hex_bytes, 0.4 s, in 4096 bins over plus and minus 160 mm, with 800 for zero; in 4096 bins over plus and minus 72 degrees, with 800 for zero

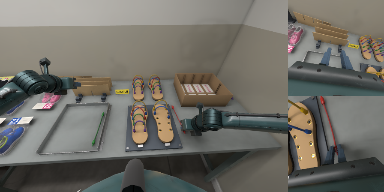R 212 512 328, -14 90 40, 99 13 5, 12. L -344 323 455, 2 60 80, 100 -5 2, 31. Base. Camera 539, 0 66 75, 100 0 0

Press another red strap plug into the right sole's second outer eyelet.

6F78AC79B75780B7A8FFF800800800800800800B8F800800800
